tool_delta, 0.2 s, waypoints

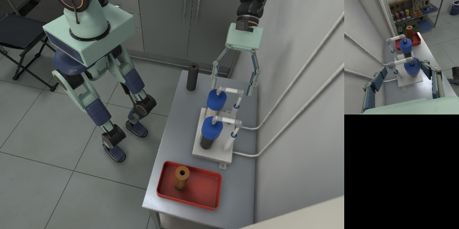R 197 514 432, -17 68 -71, -97 1 25, 100. Base. Camera 709, 2 84 54, 100 -2 0

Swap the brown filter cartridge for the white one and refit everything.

R500500479501501501500 B499500500
